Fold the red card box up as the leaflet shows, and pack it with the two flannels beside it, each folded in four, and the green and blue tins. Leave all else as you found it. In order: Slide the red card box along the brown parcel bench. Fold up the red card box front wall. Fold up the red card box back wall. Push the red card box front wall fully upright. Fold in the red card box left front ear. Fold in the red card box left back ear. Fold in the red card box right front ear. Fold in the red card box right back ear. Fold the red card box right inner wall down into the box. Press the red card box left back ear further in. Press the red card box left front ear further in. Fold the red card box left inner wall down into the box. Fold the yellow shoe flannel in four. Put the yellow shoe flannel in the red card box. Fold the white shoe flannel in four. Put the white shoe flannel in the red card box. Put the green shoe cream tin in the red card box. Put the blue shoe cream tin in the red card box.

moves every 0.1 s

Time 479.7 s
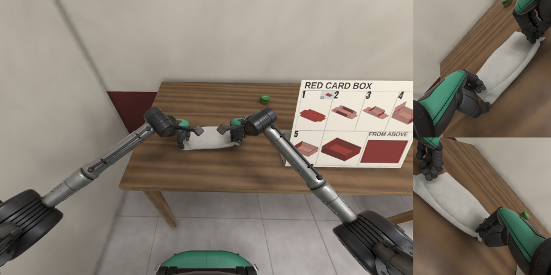C548 R528618352501600499481501598000t513550620i522552626m503549625r487547622l472549609e581591262 L476617350499600499478499403031t515476624i521430625m504430625r488430621l472429609e409582269 E500542

L499498496
hold
hold
L500499500
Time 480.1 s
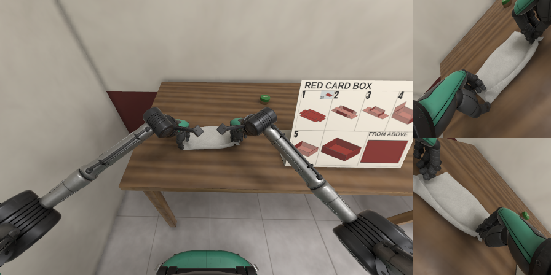C548 R528618352501600499481501598000t513550620i522552626m503549625r487547622l472549609e581591262 L476617349499600499478499403031t515476624i521430625m504430625r488430621l472429609e409582269 E500542

hold
hold
hold
L500492500500501500500
L499485501500502500500
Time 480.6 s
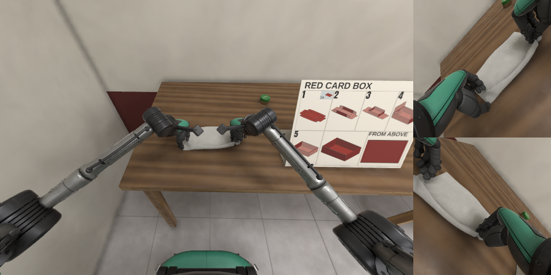C548 R528618352501600499481501598000t513551620i522552626m503549625r487547622l472549609e581591262 L476615349499600499477499403031t515476624i521430625m504430625r488430621l472429609e409582269 E500542

L496482502500504500500
L495481503500505500500
L492481505500507500500
L489484507500508499500
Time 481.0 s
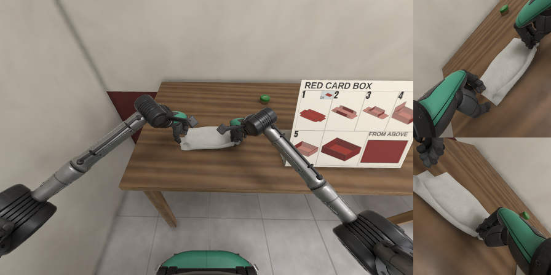C548 R528618352501600499481501598000t513551620i522552626m503549625r487547622l472549609e581591262 L474608350499600499470499405031t515476624i521430625m504430625r488430621l472429609e407579271 E500542

L486486510500508499500e490488504
L485488512500507500500e491488504
L485491512500506500500
L486494510500506500500
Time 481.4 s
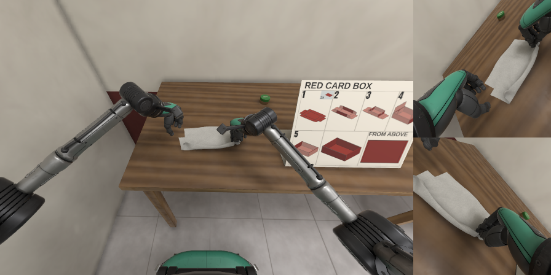C548 R528618352501600499481501598000t513551620i522552626m503549625r487547622l472549609e581591262 L468602355499600499460499409031t515476624i521430625m504430625r488430621l472429609e403574272 E500542

L491497506
hold
hold
hold
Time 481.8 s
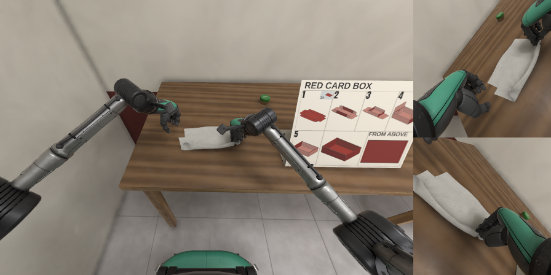C548 R528618352501600499481501598000t513551620i522552626m503549625r487547622l472549609e581591262 L466602357499600499457499410031t515476624i521430625m504430625r488430621l472429609e402573272 E500542

L504501497500498500500t500496500i500504500m500504500r500504500l500503500
L509502494500496500500t500491498i500505499m500503499
L511504493500495500500t500499500i500502500m500502500r500501500
L512505493500494500500t500497500i500502500m500501500r500501500
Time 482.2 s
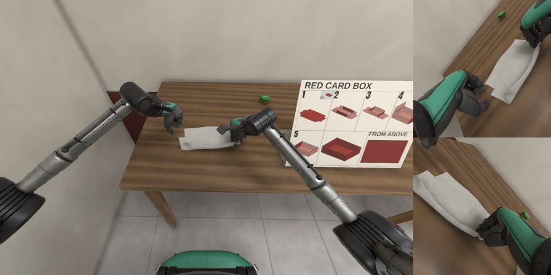C548 R528618352501600499481501598000t513551620i522552626m503549625r487547622l472549609e581591262 L469603354499600499462499407023t515471624i521434625m504433625r488433621l472431609e403574272 E500542

L512507493500493500500t501486496i500508498m500504499
L512509493500493500500t500500501i500501500m500501500
L511511493500493500500t501492498i500505499m500503499
L510512494500494500500t499508502i500496501m500499501
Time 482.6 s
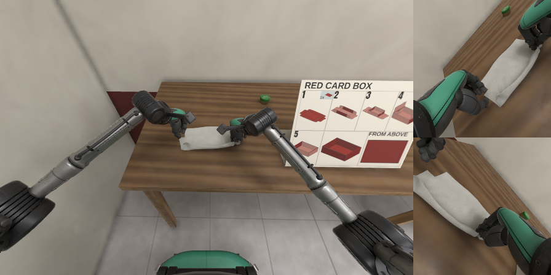C548 R528618352501600499481501598000t513551620i522552626m503549625r487547622l472549609e581591262 L474607352499600499472499404012t516464623i521439624m504436624r488434621l472432609e407578272 E500542

L509513496500496500500
L507514496
L505515497
L504513498
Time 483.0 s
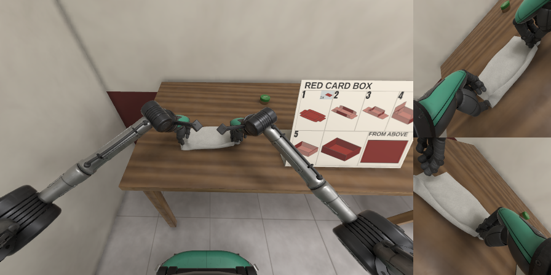C548 R528618352501600499481501598000t513552620i522552626m503549625r487547622l472549609e581591262 L477614350499600499475499403022t515471624i521435625m504435625r488434621l472432609e409580271 E500542

L502508499
hold
hold
hold
L502501500
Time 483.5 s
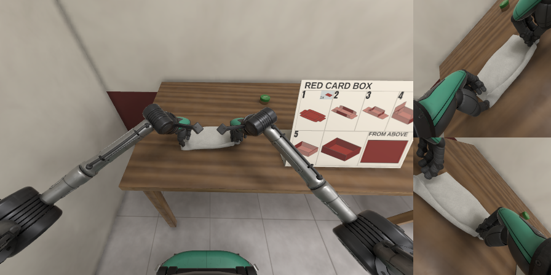C548 R528618352501600499481501598000t513552620i522552626m503549625r487547622l472549609e581591262 L477615350499600499475499403022t515471624i521435625m504435625r488434621l472432609e409581270 E500542

L503503499
L503505499501500500500
L502506500
L501506500
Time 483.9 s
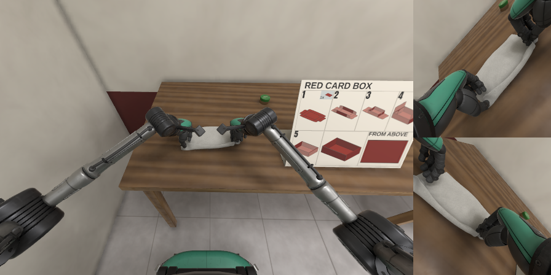C548 R528618352501600499481501598000t513552620i522552626m503549625r487547622l472549609e581591262 L479617350500600500475500403022t515471624i521435625m504435625r488434621l472432609e410582270 E500542

L500506500
L500506499
L500505499
Rt506520487
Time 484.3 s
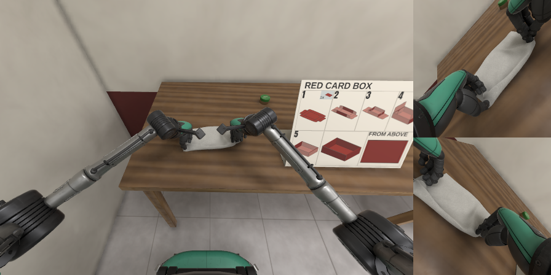C548 R528618352501600499481501598000t513556618i522550625m502550625r487547622l472549609e581591262 L479620350499600500475500403022t515471624i521435625m504435625r488434621l472432609e410583269 E500542

hold
Rt507518488
hold
L500500500t500498500i500502500m500503500r500502500l500503500
Lt500495500i500504500m500505500r500504500l500505500
Li500504500m500505500r500504500l501505500
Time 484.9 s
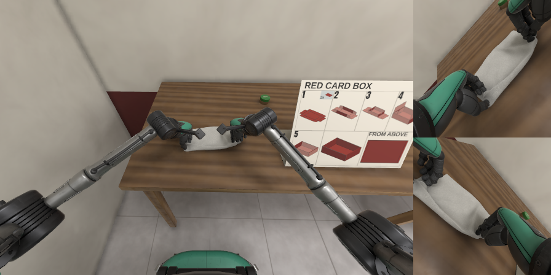C548 R528618352501600499481501598000t513557617i521547625m502550625r487547622l472549609e581591262 L479620350499600500475500403018t515470624i521437625m504437626r488436621l472434609e410583269 E500542

Lt500496500i500504500m500506500r500504500l501505500
Lt500497500i500504500m500505500r500504500l500505500
Ri497482490 Lt500497500i500504500m500506500r500504500l500504500
Lt500496500i500505500m500506500r500504500l500505500
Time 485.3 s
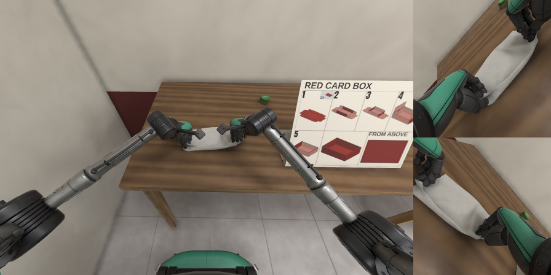C548 R528618352501600499481501598000t513556617i521546624m502550625r487547622l472549609e581591262 L479620350499600500475500403009t515466624i521441625m504443626r488440621l472440609e410583269 E500542

Lt500496500i500505500m500506500r500504500l500505500
Ri497483491 Lt500496500i500505500m500506499r500504500l500505500
Lt500496500i500506500m500505500r500504500l500505500
Lt500495500i500506499r500505500l500505500
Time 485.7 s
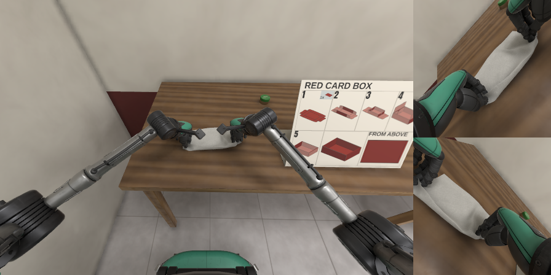C548 R528618352501600499481501598000t513557617i521546624m502550625r487547622l472549609e581591262 L479620350499600500475500403000t515461624i521447626m504452625r488446621l472447609e410583269 E500542

Lt500495500i500507498m500502500r500505500l500504500
Lt500493499r500505500
Lt501492499r500504500
Lt502489496i499507498m500503498
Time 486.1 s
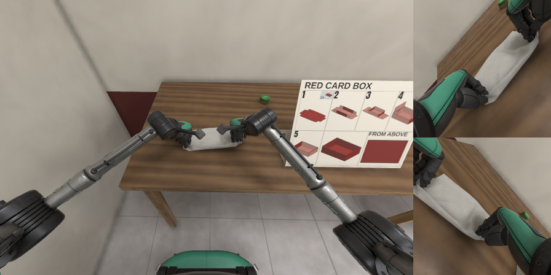C548 R528618352501600499481501598000t513557617i521546624m502550625r487547622l472549609e581591262 L479620350500600500475500403000t514461626i522448626m504453626r487452622l472451609e410583269 E500542

Lt503474489i498515494m501507496
Lt506462479i497523489m502510494
Lt507460477i495523489m502511494
Lt507462478
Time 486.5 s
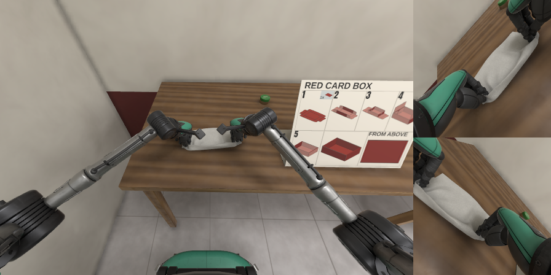C548 R528618352501600499481501598000t513557617i521546624m502550625r487547622l472549609e581591262 L479620350499600500475500403000t512455624i522449626m502454625r488453621l472451609e410583269 E500542

Lm503510494
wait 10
R500496500500500501500 L500495501
R500492500 L499491501500499499500
R501489501 L499488502
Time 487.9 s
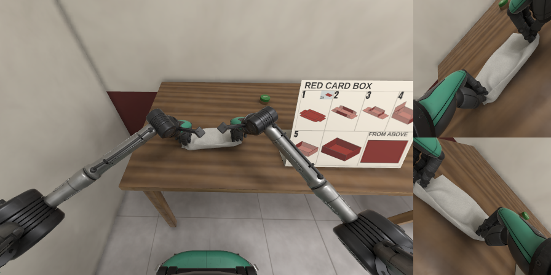C548 R528616352500600499481501598000t513557617i521546624m502550625r487547622l472549609e581591262 L478618350500600500475500403000t512455624i523449626m503453625r488453621l472451609e410582269 E500542

R500488501 L499487502500499500500
R500487502 L500486503500499500500
R500487503 L499486504
R501486505 L499485506500499500500
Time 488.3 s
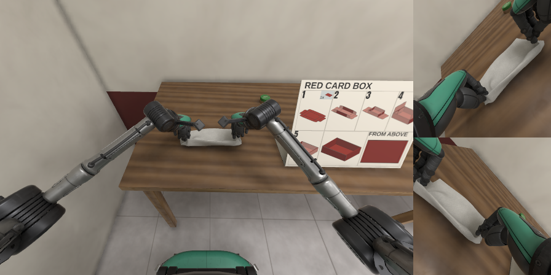C548 R528612353500600499481501598000t513557617i521546624m502550625r487547622l472549609e581590264 L478613351500600500476500403000t512455624i523449626m503453625r487453621l472451609e410581271 E500542

R501485506 L498485507
R501485507 L498485508
R500485507i497483491m503490494r500502500l500501500 L499484509
R500485507t505511494i499489492m502492495r500504500l500504500 L499484509500499500500
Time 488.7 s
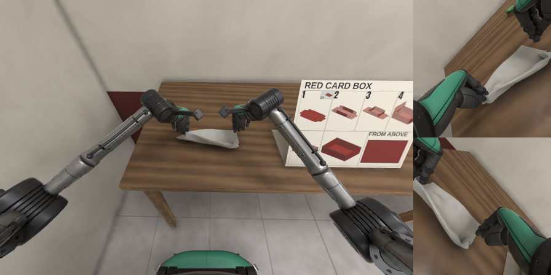C548 R528605356500600499481501598000t514557617i521546624m504550625r487547622l472549609e580588268 L477606355500600500477500403000t512455624i523449626m503453625r487453621l472451609e411579275 E500542

R500485508t502504500i499493495m501494497 L499483509e501491509
R500485507t501496504i501498497m499496498 L498484509
R500484506t501488507i503505500m501498499 L498484508
R500484505t499485507i501504501m500499500 L499484506
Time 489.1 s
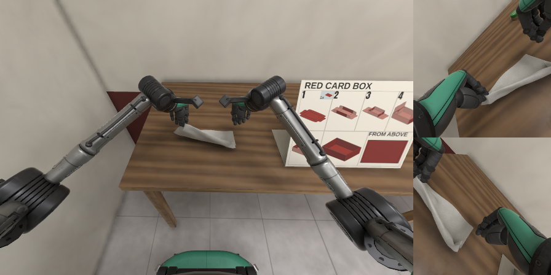C548 R528599358500600499480501598000t514557619i522546622m503551626r487551622l472553609e579585272 L477600358500600500478500402000t512455624i523449626m503453625r487453621l472451609e412575278 E500542

R501484504t499485506 L500484505
R501486504t498485505i501503501 L500484505
R500486504 L500485505
R500487503t498485504i502503501 L500486504
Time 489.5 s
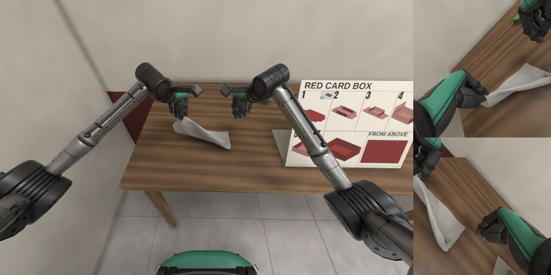C548 R528592361500600499480501598000t514556620i523548622m502552627r487551622l472553609e578582276 L477592361500600500478500402000t512455624i523449626m503453625r488453621l472451609e414573281 E500542

R500488503t497486504i502502502 L500487503
R500490502 L500488503
R500490502 L500489503
R500494501t497487504i501503501
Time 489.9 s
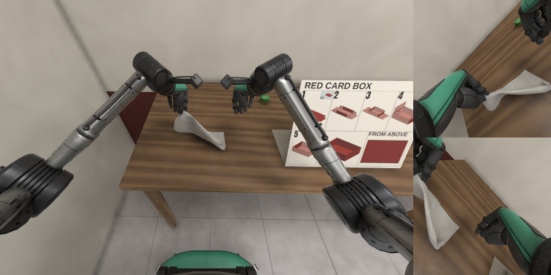C548 R528587362500600499480501598000t514554620i524548623m503551627r487551622l472553609e577580278 L477587362500600500478500402000t512455624i523449626m503453625r487453621l472451609e415571283 E500542

Rt496487503
Ri502503501
Rt496488503 L500499500
hold
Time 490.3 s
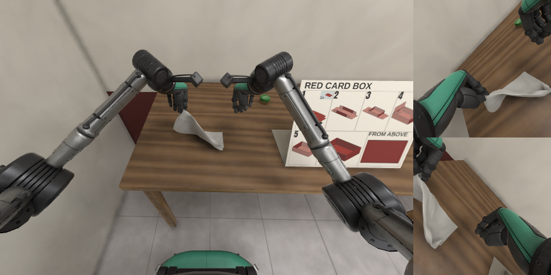C548 R528587362500600499480501598000t514552620i525548623m503550626r487551622l472553609e577580278 L477587363500600500478500402000t512455624i523449626m503453625r487453621l472451609e415570283 E500542

hold
hold
hold
hold
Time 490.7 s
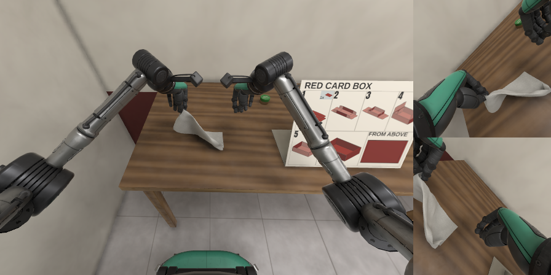C548 R528587362500600499480501598000t514551620i525548623m503550626r487551622l472553609e577580278 L477587363500600500478500402000t512455624i523449626m503453625r488453621l472451609e415570283 E500542

R497503496t495489504i501503501m500501500r500502500l500501500
R495507493501501500500t495483504i502509502m500508500r500508500l499507500
R493510491t495476504i503516502m500510500r500514501l500512500
R493511490t496478503i500516501m499512501r501510500
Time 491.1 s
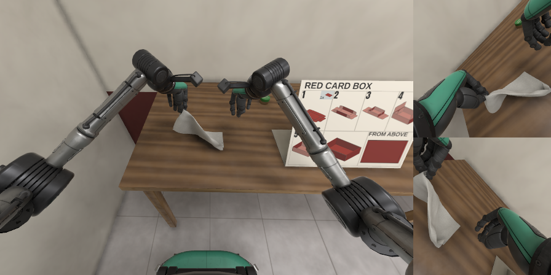C548 R526590359500600500481500598005t510537624i527557625m503556626r487559622l472559609e577582276 L477587363500600500478500402000t512455624i523449626m503453625r487453621l472451609e415570283 E500542

R492512489500501500500t500489501i498511500m501511500r500508500l500508500
R491513489t502496500i497505500l500506500
R490514489500501500500i497501500
R490515489t502500500m500501500
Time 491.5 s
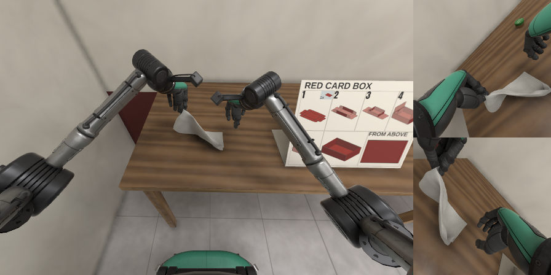C548 R523595355500600500482500598026t511526625i525568625m504566626r487566622l472568609e576586273 L477587363500600500478500402000t512455624i523449626m503453625r488453621l472451609e415570283 E500542

R489517489500501501500t502500500i498499500
R488517489t502501500
R488516490i499499500
R487517490t501501500
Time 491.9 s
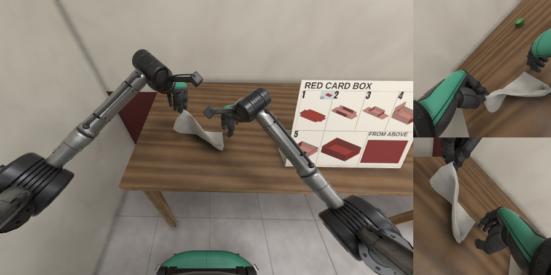C548 R518603350499600500484500599026t513526625i523567625m503567626r487567622l472569609e575589269 L477587363500600500478500402000t512455624i523449626m503453625r487453621l472451609e415570283 E500542

R488517491i499500500
R489517491t501500500i499500500
R492517493t501500500e500504495
R495518495
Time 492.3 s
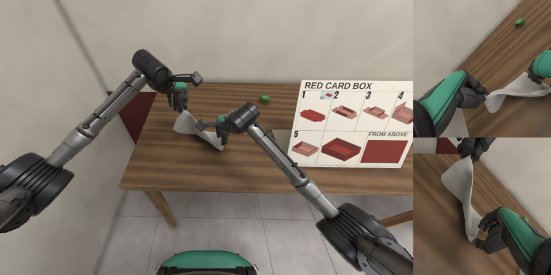C548 R513609347499600500484500599025t514527625i522567625m503567626r487567622l472569609e574592266 L477587363500600500478500402000t512455623i523449626m503453625r487453621l472451609e415570284 E500542

R498518497
R499516498
R500515498
R500512499
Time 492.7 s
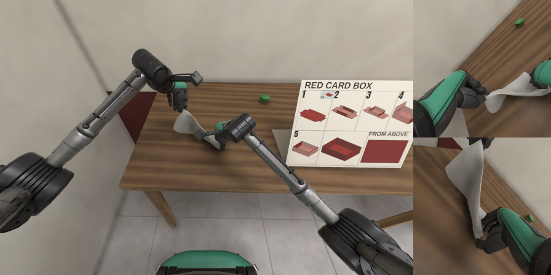C548 R512618346499600500484500599025t514527625i521567625m503567626r487567622l472569609e575593263 L477586363500600500478500402000t512455623i523449626m503453626r487453621l472451609e415570283 E500542

R500507500
hold
hold
hold
Rt501506500i500496500m501494499r500494500l500495500
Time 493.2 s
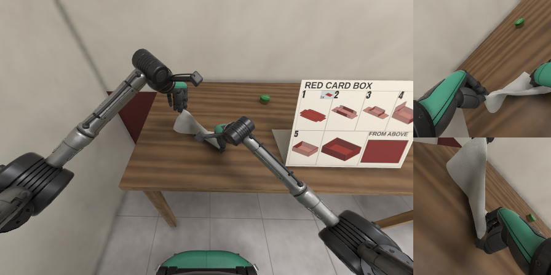C548 R512620346499600500484500599025t514527625i521567625m504567626r487566622l472569609e575594262 L477586363500600500478500402000t512455623i523449626m503453626r487453621l472451609e415570283 E500542

hold
Rt501505500i500496500m500494500r500494499l501495500
Rt500505500i500496500m500496500r500494499l501494500
Rt500505500i500496500m500495500r500494500l500495500
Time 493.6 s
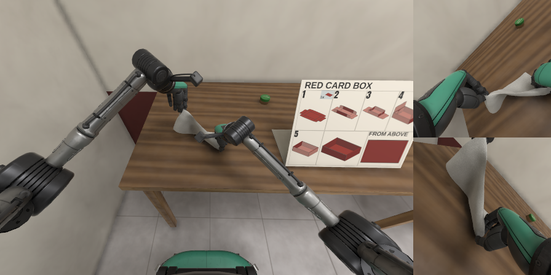C548 R512619346499600500484500599013t515533625i521562625m504560625r487559621l473563609e575594262 L477586363500600500478500402000t512455623i523449626m503453626r488453621l472451609e415570283 E500542

Rt500505500i500495500m500495500l500495500
Rt500505500i500495500m500495500r500495500l500495500
Rt500505500i500495500m500495500r500494500l500495500
Rt500506500i500495500m500495500r500494500l500495500
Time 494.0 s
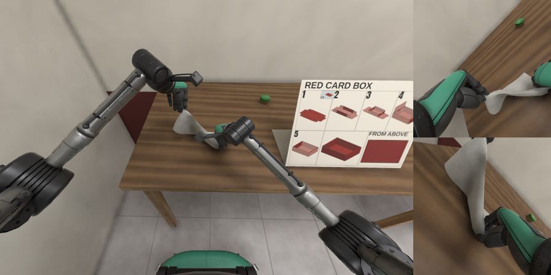C548 R512619346499600500484500599000t515540625i521555626m504553626r487551622l472555609e575594262 L477586363500600500478500402000t512455623i523449626m503453626r487453621l472451609e415570283 E500542

Rt500507500i500495500m500495500r500495500l500494500
Ri500494499m500494499l500495500
Ri499493499
Rt500510497i499495498m500497498
Rt500517494i499492497m501496497
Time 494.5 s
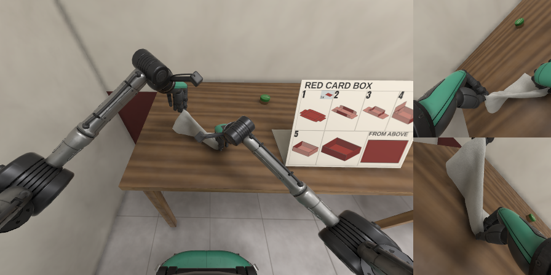C548 R512619346499600500484500599000t516540626i522553626m504551627r487547622l472549609e575594262 L477586363500600500478500402000t512455623i523449626m503453626r488453621l472451609e415570283 E500542

Rt501524492i499489496m501494497
Rt501525491i499487495m501493496
hold
Rt501524491
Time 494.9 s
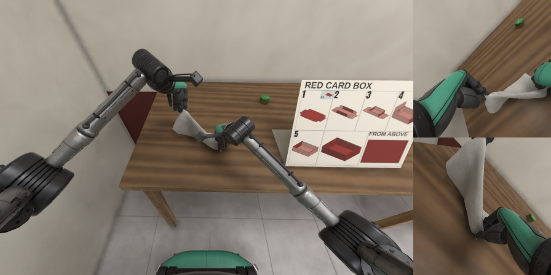C548 R512619346499600500484500599000t516542626i522554627m504552626r487547622l472549609e575594262 L477586363500600500478500402000t512454623i523449626m503453626r487453621l472451609e415570283 E500542

Ri497487495
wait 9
R503495501
R506490503500499499500
R509486505500498499500
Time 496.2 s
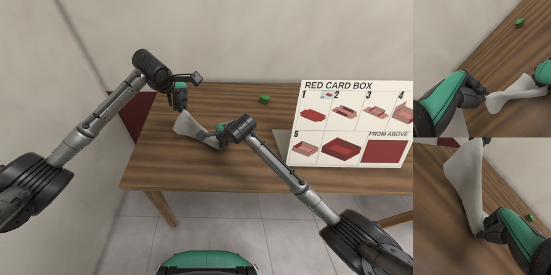C548 R514618346500600500483500599000t516542626i521554627m504552626r487547622l472549609e575593263 L477586363500600500478500402000t512454623i523449626m503453626r487453621l472451609e415570284 E500542

R510485505
R510483506499499500500
R510482507499498500500
R511481508
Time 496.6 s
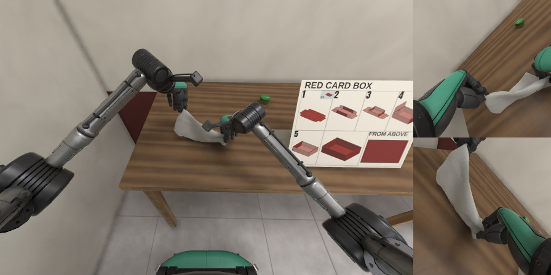C548 R518610349500600499481501598000t516542626i521554627m504552626r487547622l472549609e577591266 L477586363500600500478500402000t512454623i523449626m503453626r487453621l472451609e415570283 E500542

R512481509
R511481511
R511481512
R509480511
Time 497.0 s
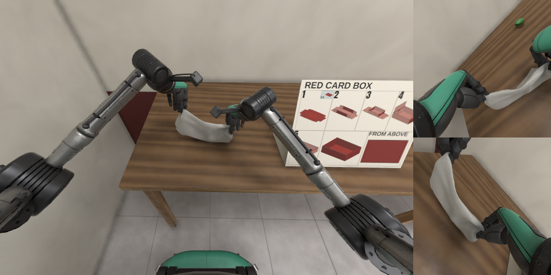C548 R523602354500600499480501598000t516543626i521555627m504552626r487547622l472549609e578587270 L477586363500600500478500402000t512454623i523449626m503453626r487453621l472451609e415570283 E500542

R509480510
R507480510
R506481510
R505482509
